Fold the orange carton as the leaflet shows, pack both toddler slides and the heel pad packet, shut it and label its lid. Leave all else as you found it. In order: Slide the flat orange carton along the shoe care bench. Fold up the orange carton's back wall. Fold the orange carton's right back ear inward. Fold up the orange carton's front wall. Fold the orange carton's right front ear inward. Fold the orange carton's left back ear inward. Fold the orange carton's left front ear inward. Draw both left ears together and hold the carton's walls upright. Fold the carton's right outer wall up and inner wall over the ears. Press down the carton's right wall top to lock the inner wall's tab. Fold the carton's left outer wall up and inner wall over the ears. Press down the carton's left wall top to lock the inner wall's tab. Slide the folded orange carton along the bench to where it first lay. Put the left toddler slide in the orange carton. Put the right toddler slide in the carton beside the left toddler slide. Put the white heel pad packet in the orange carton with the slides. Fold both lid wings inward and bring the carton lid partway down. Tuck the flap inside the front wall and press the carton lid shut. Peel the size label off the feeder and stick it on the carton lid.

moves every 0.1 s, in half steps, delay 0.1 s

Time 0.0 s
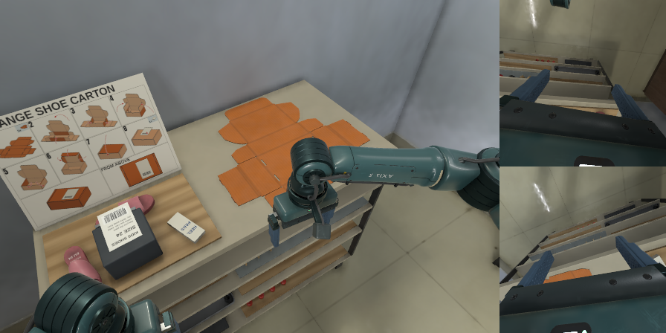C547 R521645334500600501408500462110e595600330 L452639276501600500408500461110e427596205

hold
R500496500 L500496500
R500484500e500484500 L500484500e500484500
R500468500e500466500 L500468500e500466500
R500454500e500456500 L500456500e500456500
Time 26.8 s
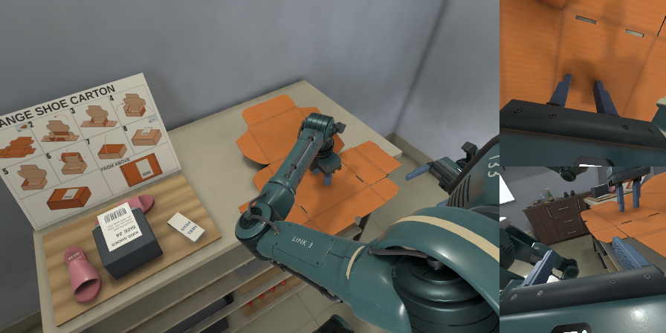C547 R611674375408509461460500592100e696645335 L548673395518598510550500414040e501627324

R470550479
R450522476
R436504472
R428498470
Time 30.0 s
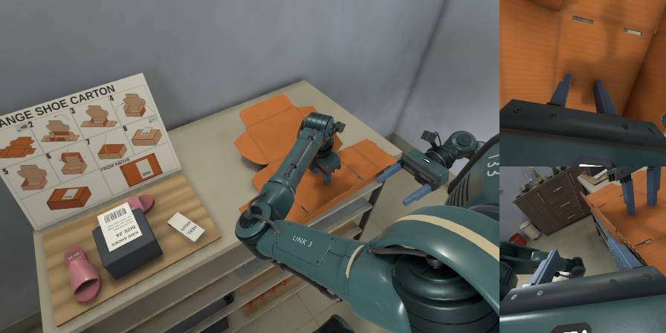C547 R587664372416535458461514591081e695643352 L547673396518598511550500414039e501626324

R544536534522484488500
R544536540519484487500
R531526531514490490500
R512512513
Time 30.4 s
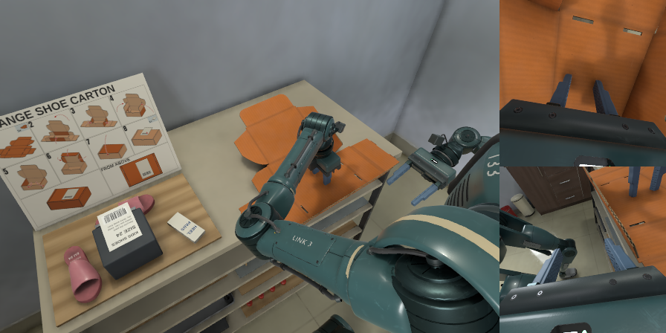C547 R598672379425549456450501586075e698639357 L547673396518598511550500414039e501626324

hold
hold
R488498526500496500500
R476494550499494502494
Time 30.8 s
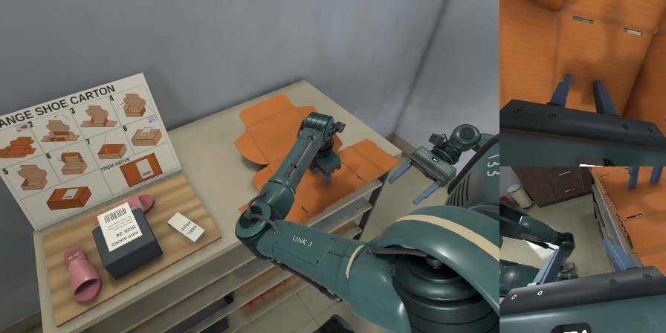C547 R599673380426550455449500586075e697639359 L547673396518598511550500414039e501626324

R468490556497496505500
R462486550496498507493
R453484540493500512500
R446484529492500515496
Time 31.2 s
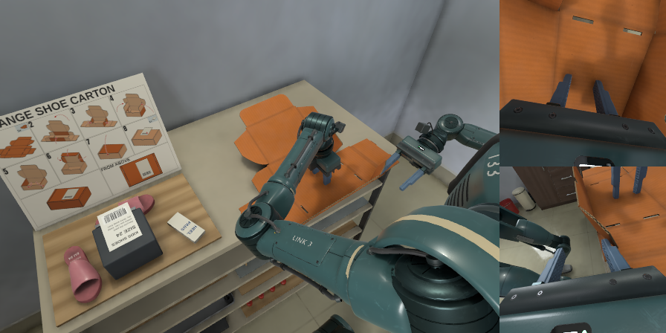C547 R592670390425546452446500584064e689643366 L547673396518598511550500414039e501626324

R439486512493500512500
R437488496493502512489
R440492483494502510500
R446498475496500507485
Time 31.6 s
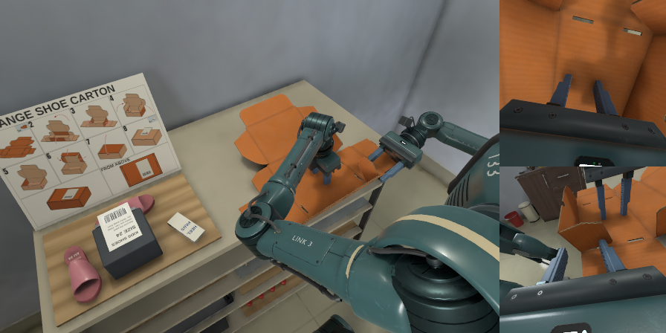C547 R578667392421534450446500584049e675649369 L547673396518598511550500414039e501626324

R453502471496500507500
R462504475496502507483
R473506476497502505500
R485504481497502505484
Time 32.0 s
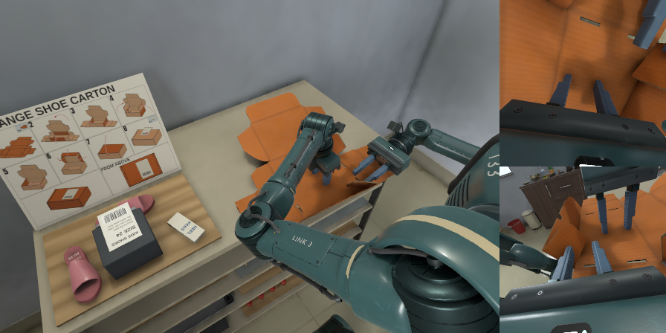C547 R569667387419529448446500584024e671652367 L547673396518598510550500413040e501626324

R491502482
R494504485499500502500
R495502491
R499502498498500501513
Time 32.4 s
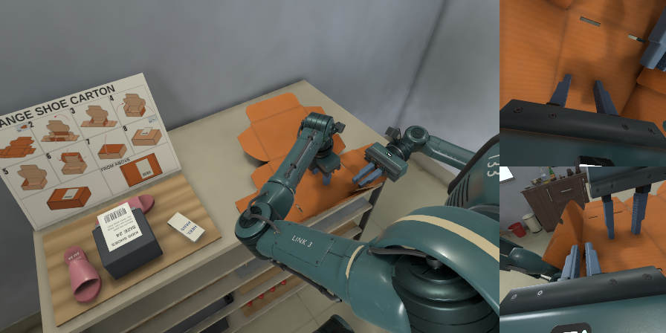C547 R567668383419526448446500584011e670653365 L547673396518598510550500413040e501626324

R508500506499500498500
R518498512503500495520
R525498516504500493500
R529498517504500493517
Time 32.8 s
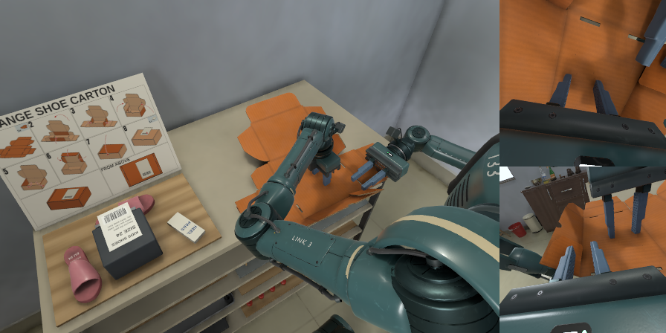C547 R569667384419528449447500585033e672652365 L547673396518598510550500413040e501626324

R541498522502500493500
R553498527503498495514
R558496532
R558494530501500496482 L503514497
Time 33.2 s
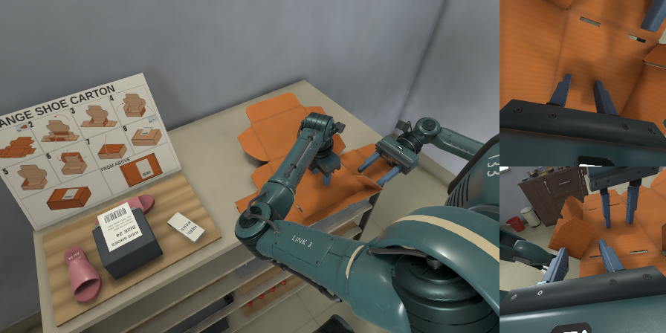C547 R578666389420533450446500584058e678649367 L547673396518598510550500413040e501626324

R552480525507500486500 L501488498
R543462520515500477500e537464523 L496460495501498498520
R516444514517500472500 L475446486508498490500
R486434510518500468500 L455454471512498482500
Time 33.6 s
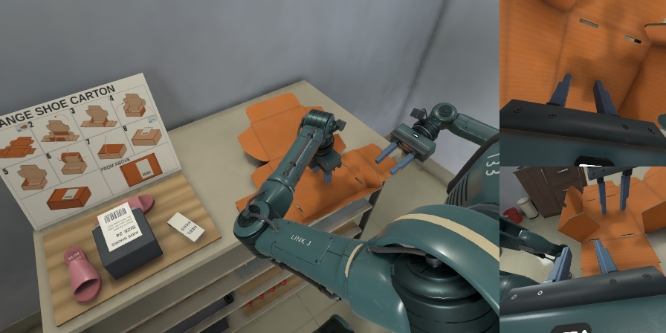C547 R589661395424544452447500585040e686642371 L547669395518598510550500414041e500625324

R457442510520498466500 L436460461515500477500e436496418
R437460511521498463500 L426460456515500473500e437492405
R418476510523500463500 L420464456515498471500
R408488506524500460500 L418472456515500471500
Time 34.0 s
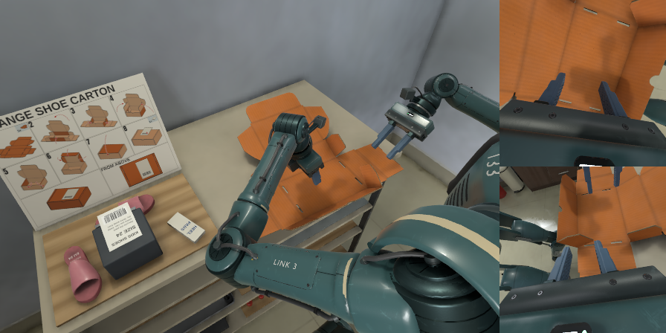C547 R579649398441572462446500584040e671634390 L532658386536590522552501414060e485624301

R406510497525500462500 L413486461517500471500
R409530485522500465500 L410502466517500472500
R417546475518500468500 L409516471515500473500
R422556471519500472500 L410524481515500471500
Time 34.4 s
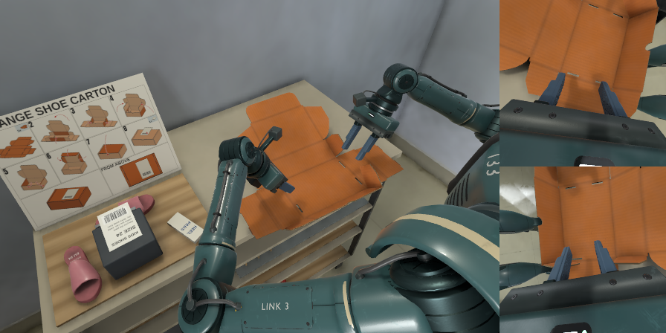C547 R558652395464590476446501584040e643632398 L512656377554577534552501415060e480624282

R426564472518500474500 L418540504516498469500
R435568476515500477500 L433556527519498470500
R461568486509500487500 L450558538516500475500
R484566494 L465552539513500480500
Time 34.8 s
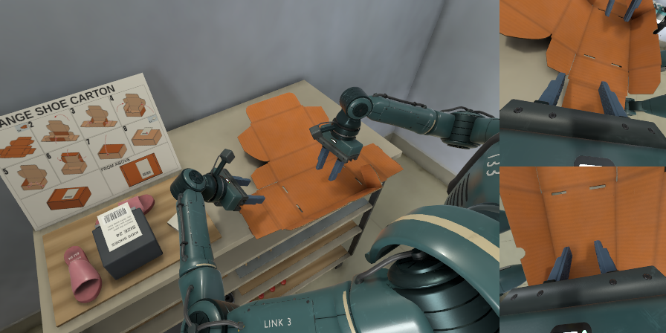C547 R544666389482598488446500584040e625632394 L495665379569557544554500416060e484630286

R498554499 L484530525507500488500
R500538500
R502526499
R502528499
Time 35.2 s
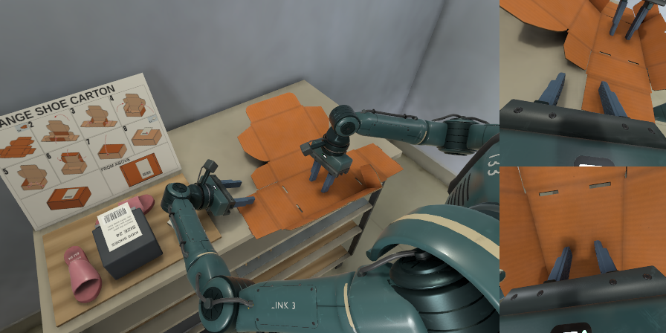C547 R543674389482598489446499584040e626634393 L492670383573549547553500415060e487631292

hold
hold
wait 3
L497504503
hold
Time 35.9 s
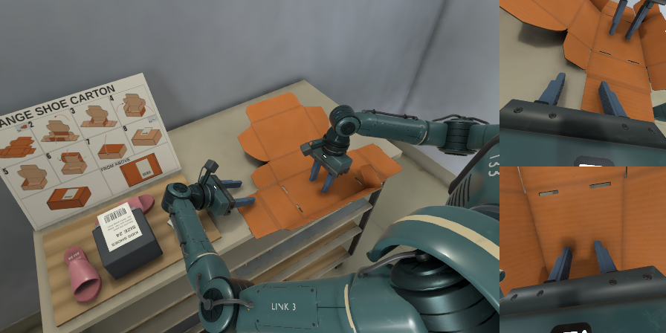C547 R543674389482598489446499584040e626634393 L492670383573550547554500416060e486631292

L499502502
hold
hold
L517506531500510500500
L536508557500520500500
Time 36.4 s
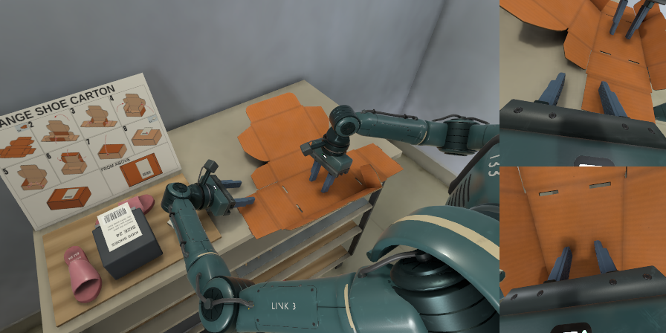C547 R543674389482598489446499584040e626634393 L493671385574550545551501414060e487631296

L544504548500516500500
L539500521
L531490492499500498500
L527478468501500496500
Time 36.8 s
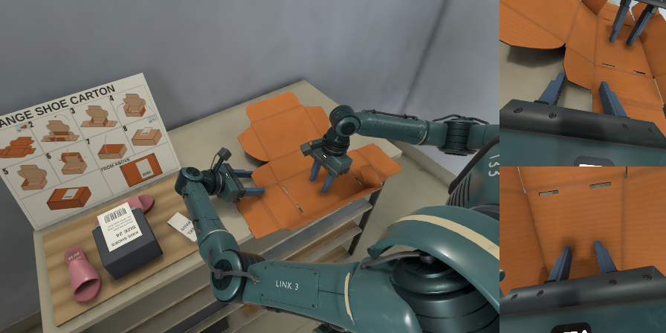C547 R543674389482598489446499584040e626634393 L501670392577550539545501411060e490630304

L531476454502500493500
L534474451504500491500e487510429
L537482461505502488500e493510444
L537488477505502488500
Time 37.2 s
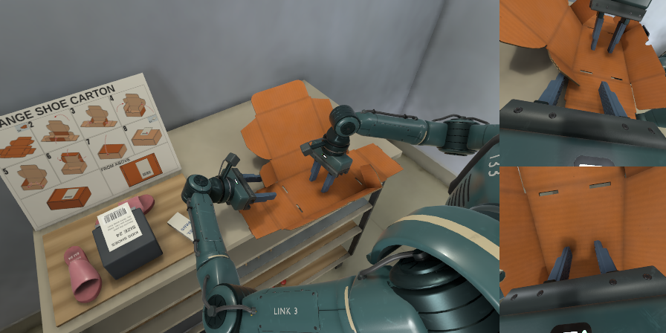C547 R543674389482598489446499584040e626634393 L509664381580544541545501411060e488634287

L540486504505500486500
L542482526505500488508
L549490536504500491500
L553500542503500495518
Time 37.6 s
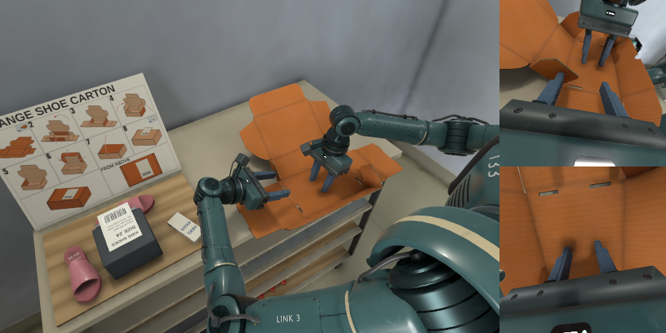C547 R543674389482598489446499584040e626634393 L517661384583536542545500411067e490636286

L545510537500500500500
L534518532497500503518
L528524528497500505500
L523526523498500507500
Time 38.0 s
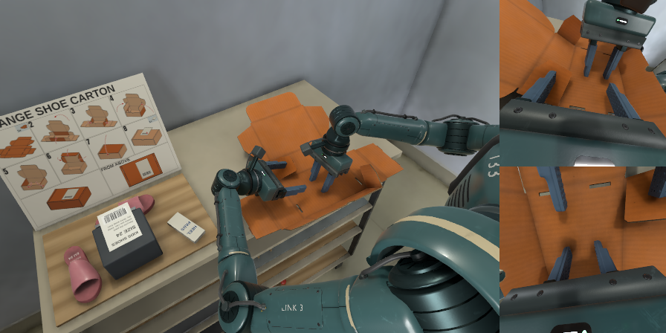C547 R543674389482598489446499584040e626634393 L527663391583537542545500411094e493639293

L512520513
L501508504498502501487
L489498499501500496500
L482494496502500493476
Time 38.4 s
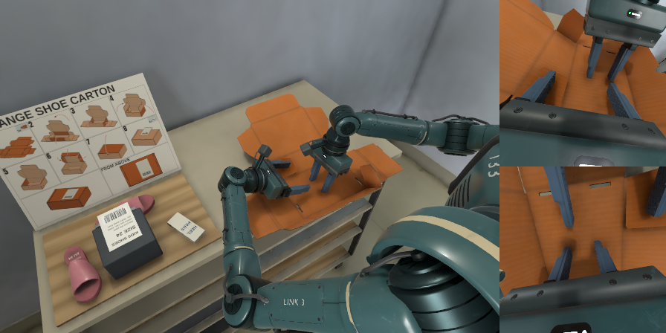C547 R543674389482598489446499584040e626634393 L529666393582539541545500411087e495640296

L478494494502500493500
L473492493503500495486
L463492487501500496500
L454492482
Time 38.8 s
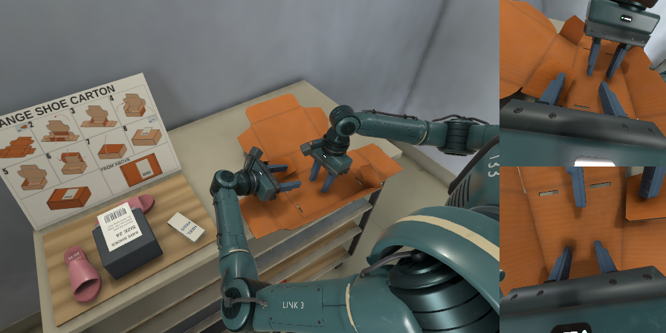C547 R543674389482598489446499584040e626634393 L524664391584534542545501411059e494639295

L441492473
L434494462499500502516
L446502440497500505500
L463508419496500507500
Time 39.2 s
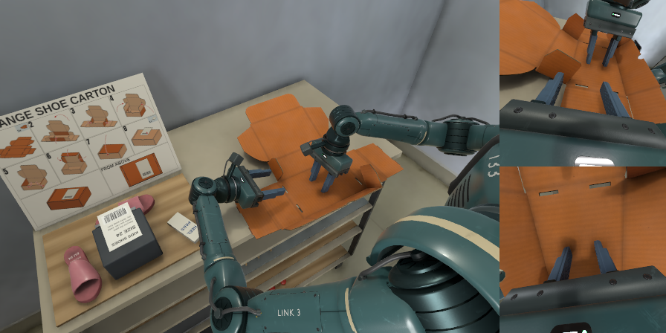C547 R543674389482598489446499584040e626634393 L510662381583536542545500411074e489636287

L478512404496502509500e475478407
L487512400494502510500
L502516402494500508500
L519520404496500507500
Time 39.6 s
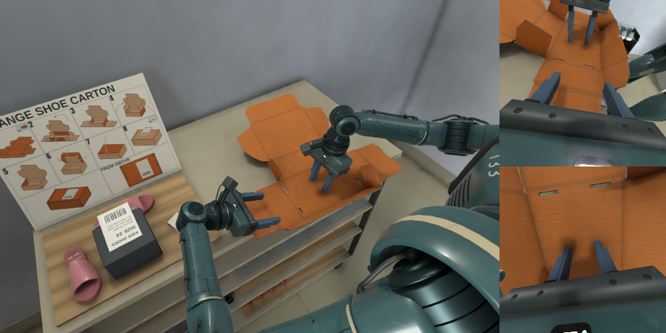C547 R543674389482598489446499584040e626634393 L508665359580543541545500411075e486631265

L532522404496502507500
L536522410496502507500
L533518425496502507500
L526514441
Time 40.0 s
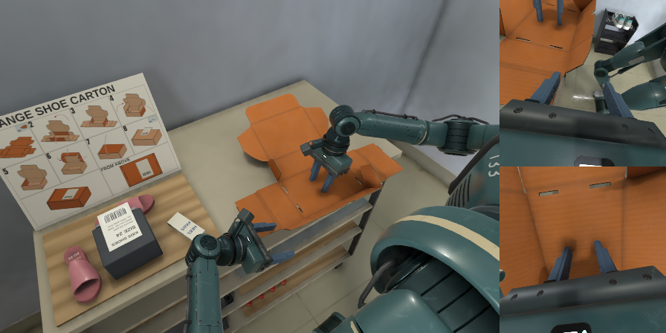C547 R543674389482598489446499584040e626634393 L515669341578548540545500411075e486623250

L514510467
hold
L501502502498500501500
L499500502
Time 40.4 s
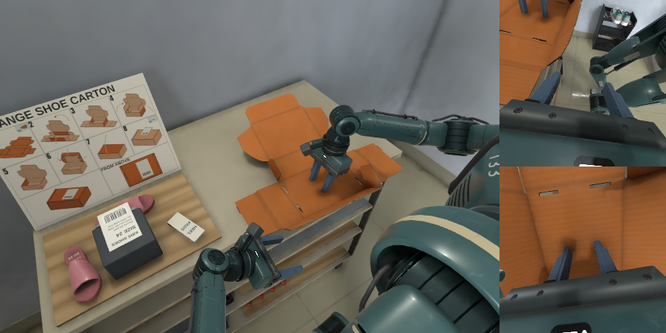C547 R543674389482598489446499584040e626634393 L518670335577550539545500411075e485617243

hold
hold
hold
L527510515
L551514528
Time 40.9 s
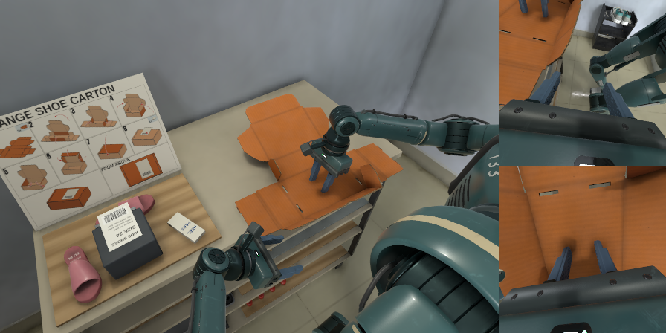C547 R543674389482598489446499584040e626634393 L518670335577550539545500411075e485617243

L539506529
L516498527501500498494
L495488536503500495500
L485478552504500493490
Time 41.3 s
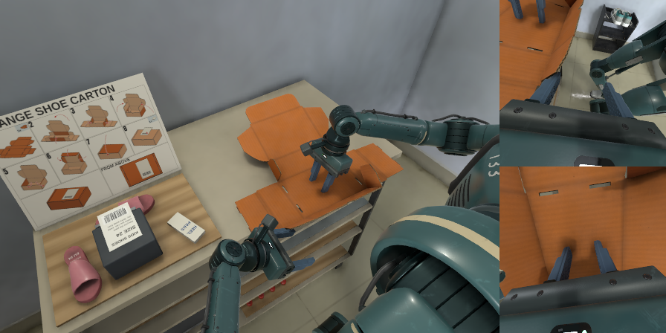C547 R543674389482598489446499584040e626634393 L526671341578549539545500411070e487625248

L490476561505500488500
L503478564507500486495
L522478558506500484500
L539482552507498486490
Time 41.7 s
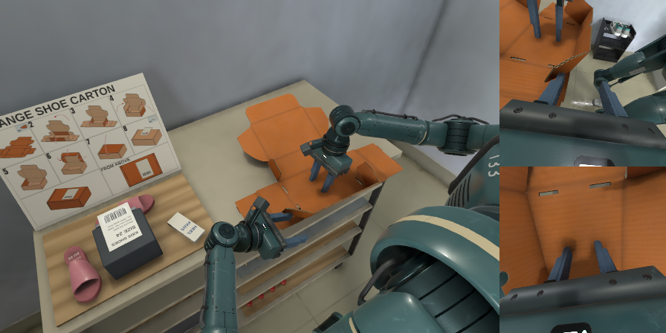C547 R543674389482598489446499584040e626634393 L525666353581542540544500410059e488631256

L544496548505498488500
L543510544506500490487
L539514535504500493500
L533512524503500495483
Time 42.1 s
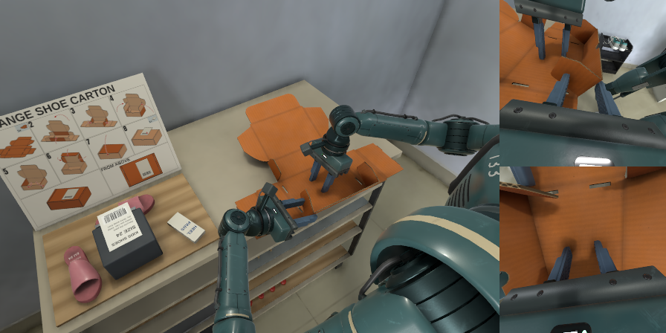C547 R543674389482598489446499584040e626634393 L533664363585532542544500410041e492638265

L526508514503498495500
L522506506503498495482
L521504501501500496500
L516504500501500496500
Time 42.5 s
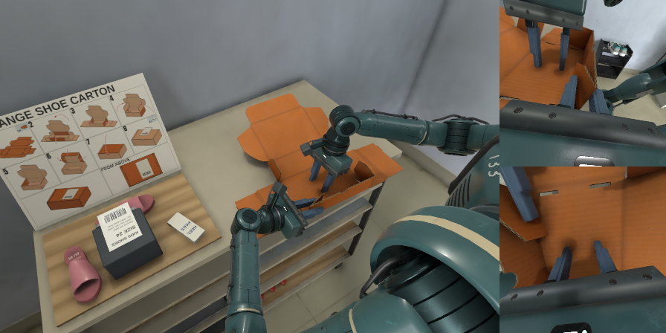C547 R543674389482598489446499584040e626634393 L540666366586527543545501411012e496642267

L510504499
L505502496498502499512
L497500490496502501500
L488496485495502505521
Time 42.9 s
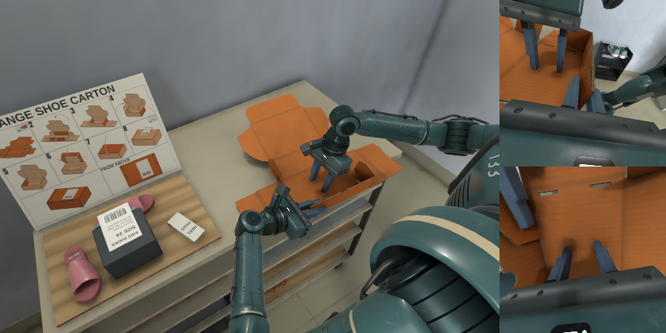C547 R543674389482598489446499584040e626634393 L542666366586526544545501411017e496643267

L478492479496502507500
L471492477496500507517
L459494472497500505500
L447494467497500505540
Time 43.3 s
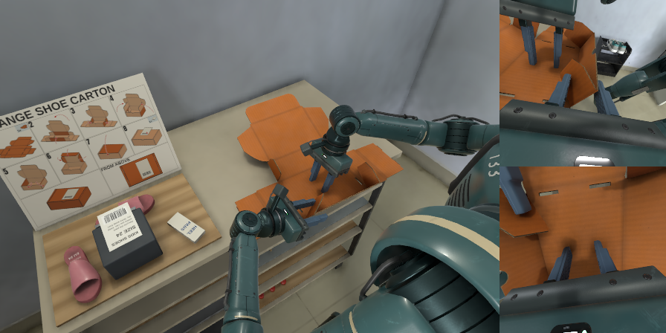C547 R543674389482598489446499584040e626634393 L538664361585531543545500411046e493639263

L444492468499500502540
L450486474499502498540
L456464491504502491540
L466444511508500483532
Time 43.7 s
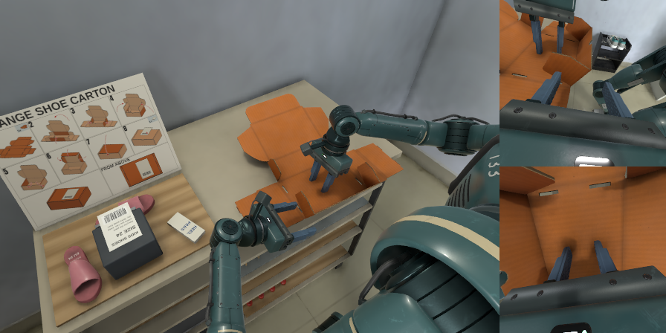C547 R543674389482598489446499584040e626634393 L526660354585532542544500410082e489632257

L475446538505498480500
L482460563501498481500
L490478584498498484500
L495490597494498485500
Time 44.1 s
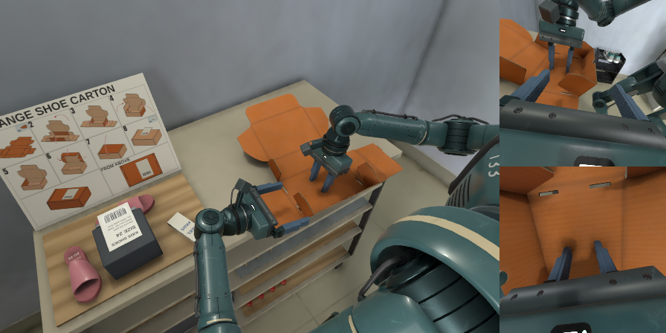C547 R543674389482598489446499584040e626634393 L521650363588519544545497411109e489636268

L497494602494498487500
L498496598495498489500
L497498580495498491500
L498498561496496493500
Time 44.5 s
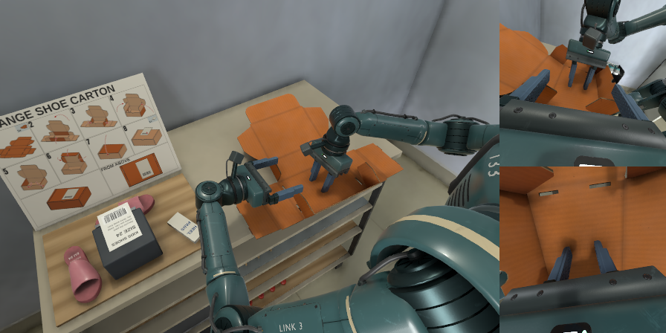C547 R543674389482598489446499584040e626634393 L520648382589513543545490411109e491638285

L499502534497498497500
L497502513
hold
hold
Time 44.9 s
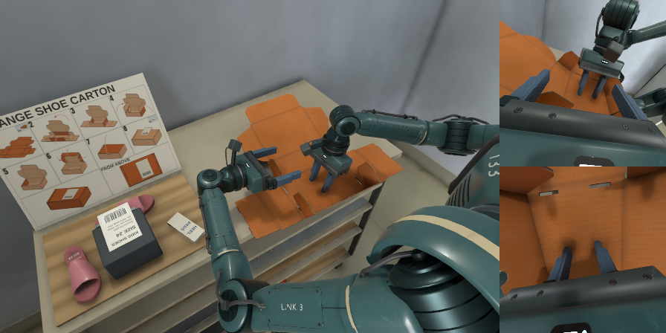C547 R543674389482598489446499584040e626634393 L520647390589511544545487412109e493638294

hold
hold
L498504501
L496504501
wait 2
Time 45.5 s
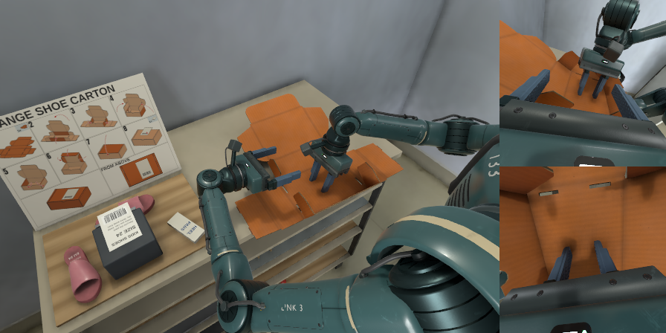C547 R543674389482598489446499584040e626634393 L520647390589511544545487412109e493638294

hold
L510518508
L522530511
L519526507
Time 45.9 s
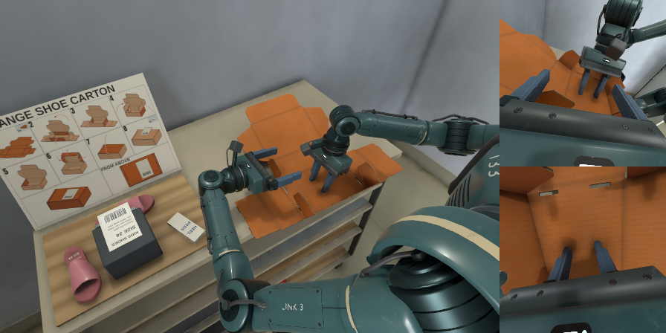C547 R543674389482598489446499584040e626634393 L522650391589511544545487412109e494639295

L510514499
L511506487
L512502474e493504465
L514504467e490504457
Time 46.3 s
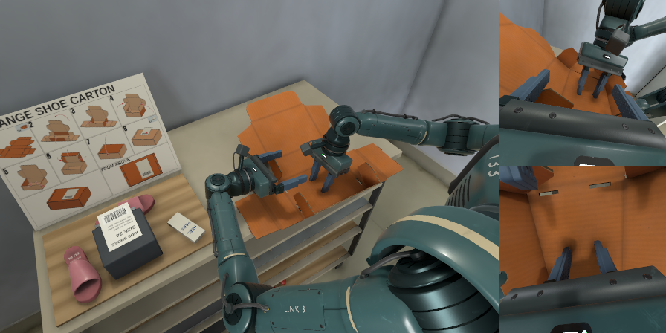C547 R543674389482598489446499584040e626634393 L525651390589511545546488412110e495640293

L515508465500500500500e495506458
L517512464500500500500
L516514467501502502487
L509516479507502504500
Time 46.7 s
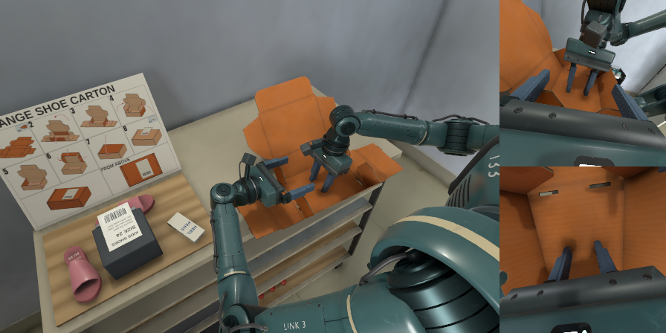C547 R543674389482598489446499584040e626634393 L529651381589511545546492412106e494642282

L502518493512502505479
L500516500512504505500
R504520499498502499460 L500516500509502504483
R511486501497506503500 L500518500505502503500
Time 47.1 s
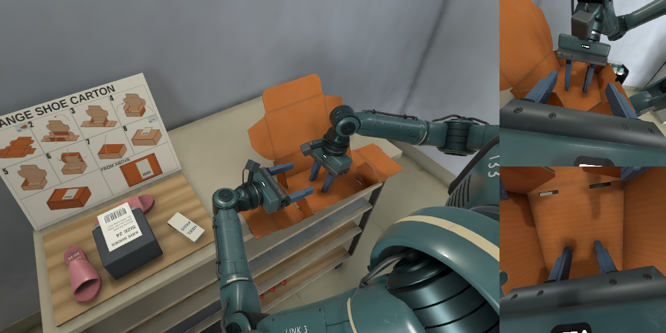C547 R543674389482598489446499584040e626634393 L529653380589510545545501411080e495643282

R520446505494510508500 L499520498501502504482
R521412507495510512500 L501520498
R527414507497508513500e533480522 L501518498501500502483
R541440512504496515500 L501520498
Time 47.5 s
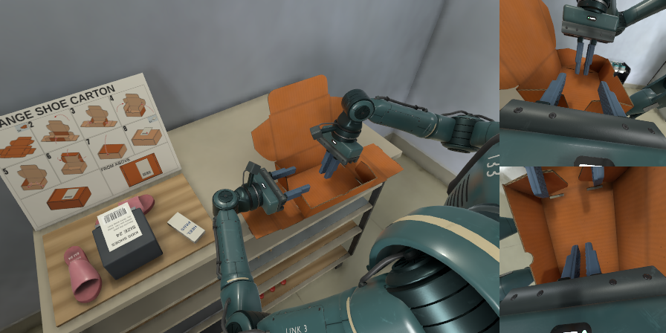C547 R547661390475596487452499588006e630634395 L529654380589510545545504411053e495643282

R556462516513482517500 L501520498498500501484
R569480519520472521500 L501520498496500499500
R576490521525468522500 L501518498494500500483
R579494522527466522500 L501520498494500500500
